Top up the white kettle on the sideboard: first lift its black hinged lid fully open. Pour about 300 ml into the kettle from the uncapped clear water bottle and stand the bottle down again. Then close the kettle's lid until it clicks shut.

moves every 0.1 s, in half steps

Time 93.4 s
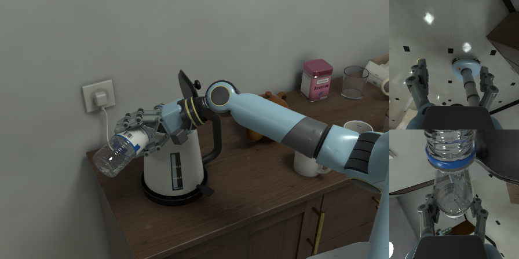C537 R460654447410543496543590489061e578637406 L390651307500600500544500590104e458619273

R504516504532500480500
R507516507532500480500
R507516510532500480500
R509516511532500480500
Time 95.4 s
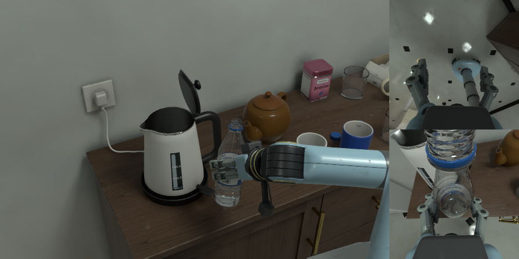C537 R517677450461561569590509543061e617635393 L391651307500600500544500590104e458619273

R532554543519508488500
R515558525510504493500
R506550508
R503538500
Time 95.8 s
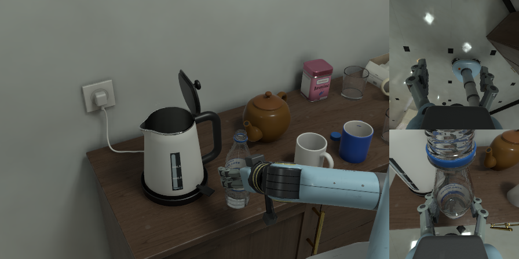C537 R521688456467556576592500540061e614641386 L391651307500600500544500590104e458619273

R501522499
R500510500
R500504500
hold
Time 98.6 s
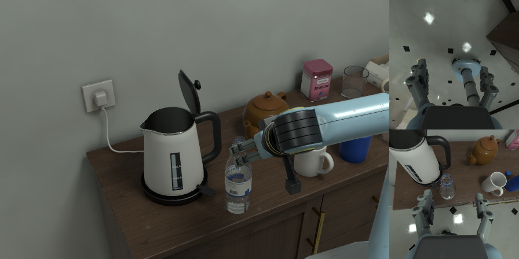C537 R530657444485574566594490533088e618606416 L390651307500600500544500590104e458619273

R505444527476532494500
R502454524474532498500
R499462521475530501500
R498466520473530503500
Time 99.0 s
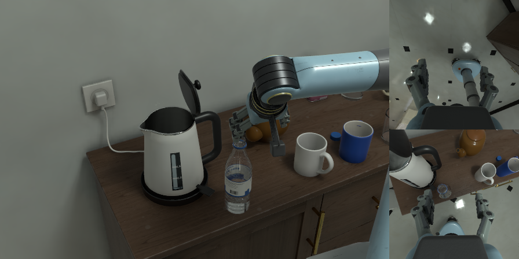C537 R531647449500585552599492514088e611598423 L391651307500600500544500590104e458619273

R497472519472528504500
R497476519472526507500
R498480517471524508500
R496482516471524508500
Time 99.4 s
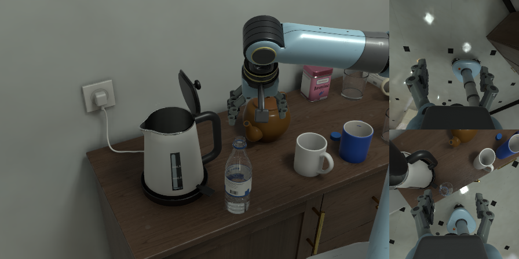C537 R530642453504595532600497495088e606598425 L390651307500600500544500590104e458619273

R495484514472524510500
R492486514471524511500
R492488514469522513500
R492488512469520513500
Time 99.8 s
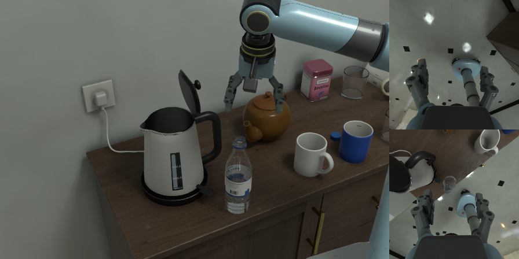C537 R528639456500600510598502479088e603598426 L390651307500600500544500590104e458619273

R492490512469520513500
R491490513471520514500
R491492513470520515500
R491492513471520517500
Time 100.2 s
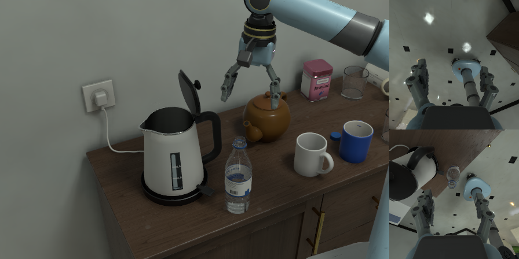C537 R526637459490599487593505464088e599599427 L390651307500600500544500590104e458619273

R491494513471518517500
R491494513471518517500
R489494515472520518500
R489494515472520518500
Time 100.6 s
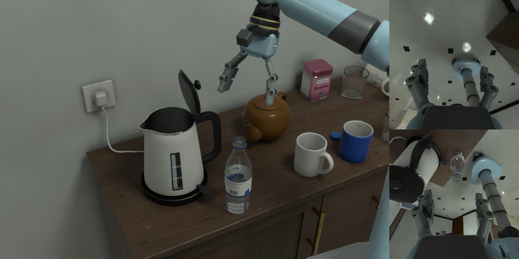C537 R524636461474592469586507450088e597600427 L390651307500600500544500590104e458619273

R489496515473518521500
R486496515473518521500
R487496518474520522500
R487496518474520522500
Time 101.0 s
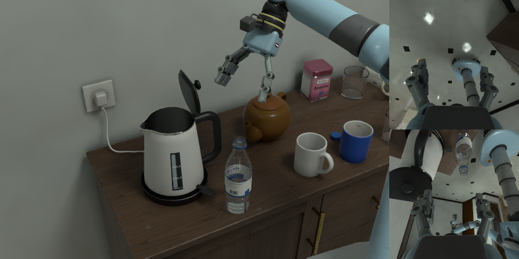C537 R521635465456578456577508437088e595602427 L390651307500600500544500590104e458619273

R488498516474520522500
R487500518476520524500
R484500521478520524500
R484500521478520524500
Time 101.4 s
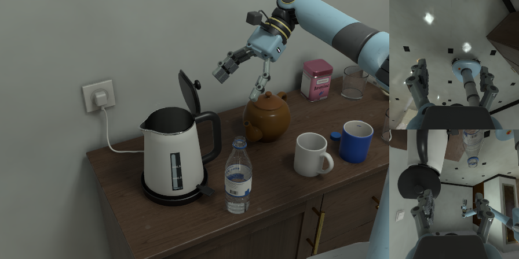C537 R518635469437560451566508425088e593604427 L391651307500600500544500590104e458619273

R484500521478522524500
R484502523478524524500
R483504525480524525500
R483506525481524526500
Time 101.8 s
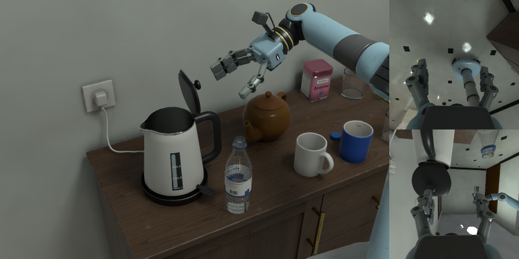C537 R515635474420540455551505414088e590607426 L391651307500600500544500590104e458619273

R481508526481524526500
R481508529483524525500
R481508529484526523500
R481510529485526522500
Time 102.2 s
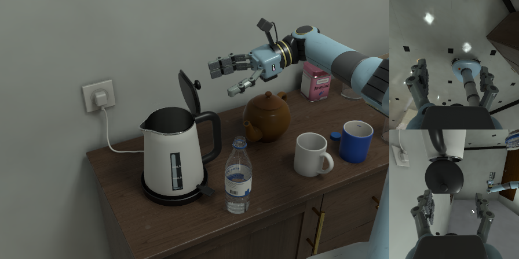C537 R511637480408519466534502406088e587611424 L390651307500600500544500590104e458619273

R487510523488522519500
R489506517492516514500
R495504509496510507500
hold
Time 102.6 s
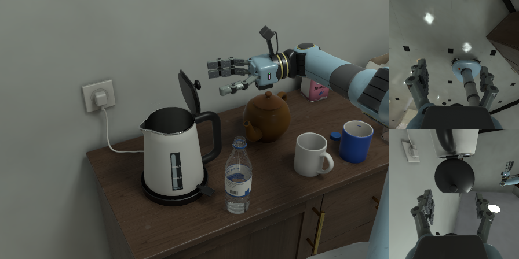C537 R509639484403507477523498403088e586615423 L390651307500600500544500590104e458619273

hold
hold
R500498500500500500460
R491500498500500500460
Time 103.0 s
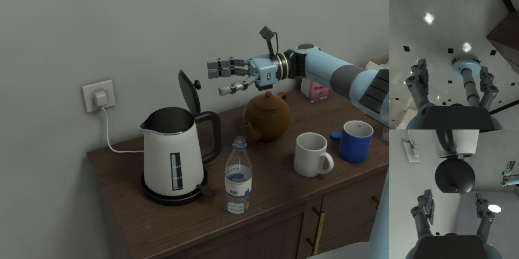C537 R508639484403507478522498403087e586615423 L390651307500600500544500590104e458619273

R483500495500500500460
R473500491500500500460
R466500490500502500467
R468500490
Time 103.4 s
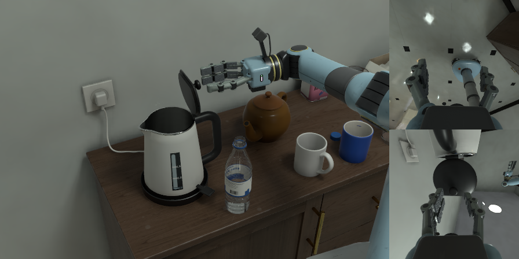C537 R503639483403507478522498402039e585616422 L390651307500600500544500590104e458619273

R477500492
R484500496
R489500498
hold
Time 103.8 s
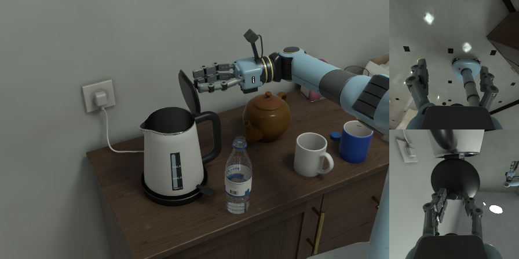C537 R499639482403507478521498402035e583617422 L391651307500600500544500590104e458619273

hold
hold
R501500499500500500484
hold
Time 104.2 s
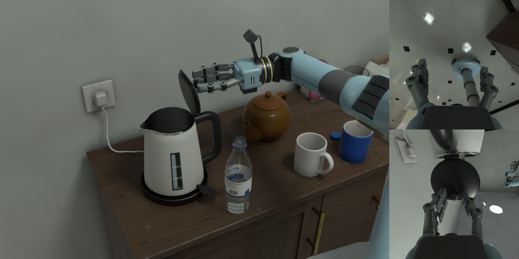C537 R499639482403507478521498402033e583617422 L391651307500600500544500590104e458619273

hold
hold
hold
hold
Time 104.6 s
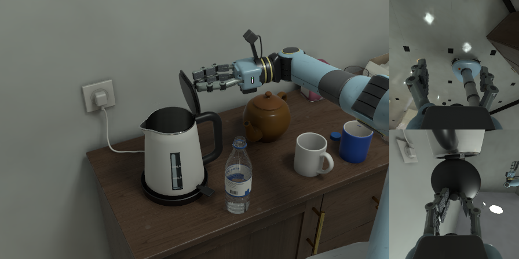C537 R499639482403507479521498402023e583617422 L390651307500600500544500590104e458619273

R497498497
R490498493
R475498488506504500500
R464502483511510500500
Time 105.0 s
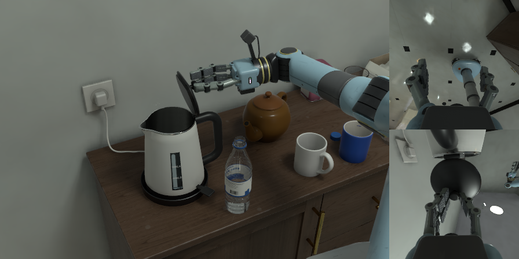C537 R496639481402508480520499402023e584618421 L391651307500600500544500590104e458619273

R458506481516512501500
R455512478518514501500
R455520478520516499500
R457526479520516499500
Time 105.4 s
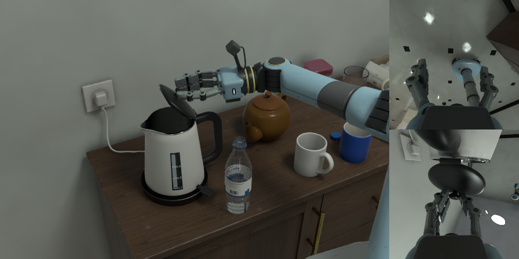C537 R487642477401510492509511401023e589623417 L390651307500600500544500590104e458619273

R462530482520516499500
R468534482518516498500
R472540483514512497500
R478542485506504500500
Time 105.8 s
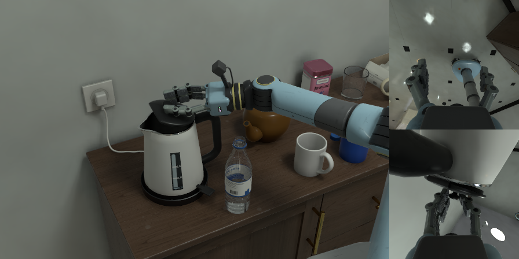C537 R480649474401513506497526403023e590629413 L391651307500600500545500590104e458619273

R485538489500500500500
R493530493
R496528496
hold
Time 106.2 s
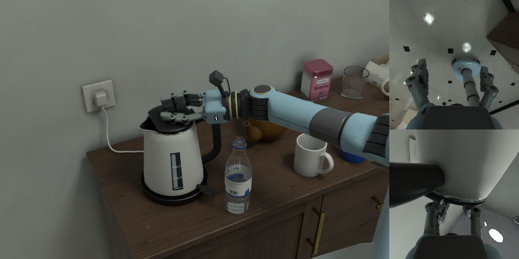C537 R479652474401510507496528404023e587631411 L391650307500600500545500590104e458619273

R496522496 L497502503
R496516496
R496512496
hold
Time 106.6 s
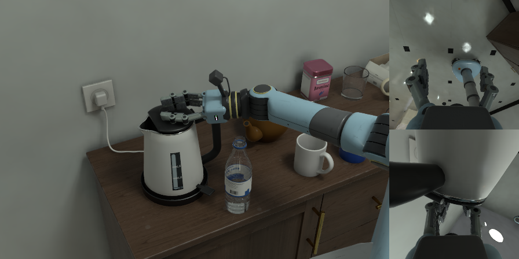C537 R479652474401511507496527404023e587631411 L391651307500600500544500590104e458619273

L497500500
hold
hold
R494512495496498499540
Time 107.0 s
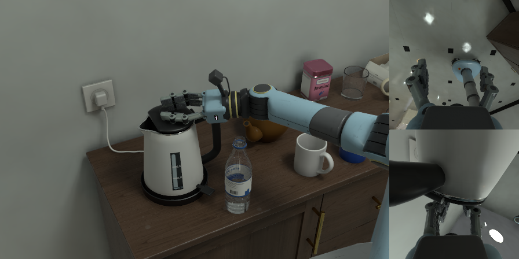C537 R479652474401511507496527404023e587631411 L391651307500600500544500590104e458619273

R494512495496498499540
R496512496497500497540
R496510502497500497540
R499510504497500497532
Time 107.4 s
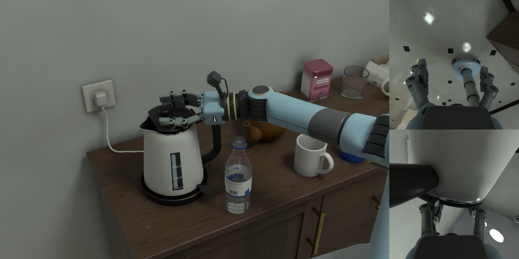C537 R478653473401511507497526404057e587631411 L390651306500600500544500590104e458619273

L500500500
R507508498 L500500500
hold
R507504501 L501498501
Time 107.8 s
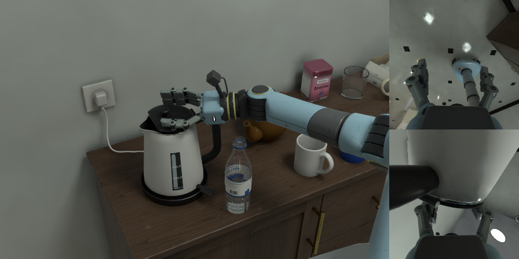C537 R478653473401511507496525403074e587631411 L390651307500600500545500590104e458619273

R507498498 L501498499
R513486498
R523468499503500497500
R530448500
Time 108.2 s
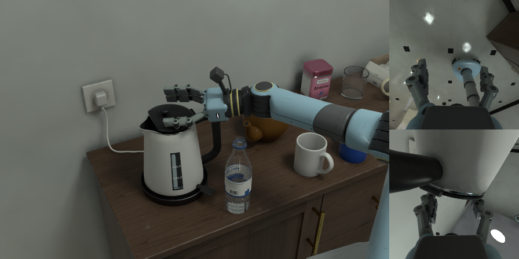C537 R480650473401513507496525403078e592629412 L390651307500600500545500590104e458619273

R534438499501502499500
R528442496
R520456496499500499500 L501500501
R513474498
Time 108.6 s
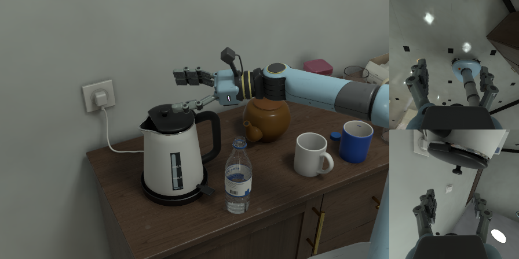C537 R486638473401514508496526403080e603618417 L391651307500600500544500590104e458619273

hold
hold
hold
R494502500501496499462
